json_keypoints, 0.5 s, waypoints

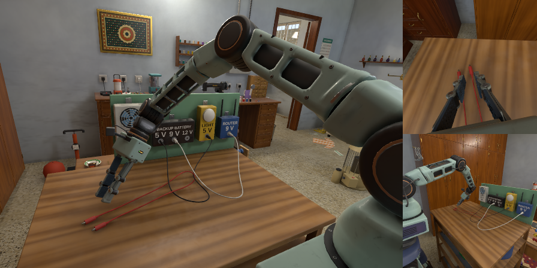R 554 321 76, -24 56 -79, 92 39 0, 26. Base. Camera -43 327 470, 84 -43 -33, -44 -90 6
{"arm": {"points": [582.9, 254.2, 171.1, 532.9, 312.4, 76.1, 574.9, 330.4, 76.0]}, "base": [0.0, 0.0, 0.000]}

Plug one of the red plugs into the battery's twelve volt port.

{"arm": {"points": [572.3, 289.1, 120.4, 522.0, 347.1, 25.4, 563.8, 365.4, 25.4]}, "base": [0.1, 0.0, 0.000]}
